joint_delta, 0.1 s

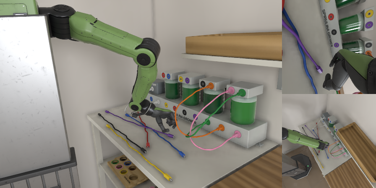R joints -58 54 96 -77 95, -6 -589 39, -61 -25 -75, 32 -95 5, 15, tips 17 26 107, 17 68 108, 7 44 74, -10 40 66. Torso joints 879. Base. Camera -837 -132 508, 90 -33 -28, -36 -93 -6

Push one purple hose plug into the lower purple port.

R538470452552470501t500500500i500501500m500500500r500500500 B500500500
